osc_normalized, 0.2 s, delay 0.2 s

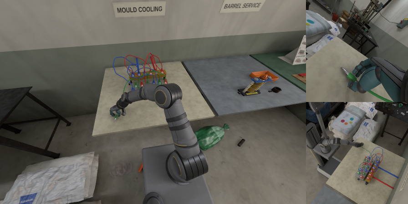R 444 356 21, -7 6 -100, 28 96 4, 22, tips 13 22 104, 20 57 105, 5 56 105. Base. Head -9 52. Camera 13 147 677, 62 -9 -78, -15 -99 0

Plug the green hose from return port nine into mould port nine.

[0.000, 0.000, 0.000, 0.000, 0.000, 0.000, 0.68, 0.000, 0.025, 0.000, 0.000, -0.025, 0.000, 0.000, -0.025, 0.000, 0.000, 0.000, 0.000, 0.000, 0.000]
